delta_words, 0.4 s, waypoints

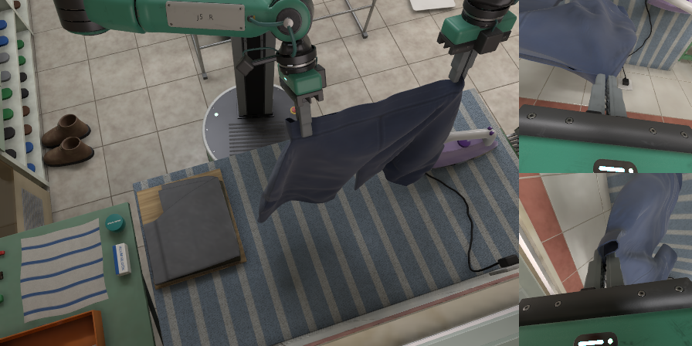R 82 649 358, 17 82 -55, -23 57 79, 4. L 383 622 464, 8 96 -25, 96 0 29, 3. Base. Camera 2037, -1 93 38, 100 1 0

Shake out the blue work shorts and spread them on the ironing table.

R right 1 up 1 away 2 tipright 1 open 2 L right 2 up 1 away 2 tipaway 0 open 1 B521481500
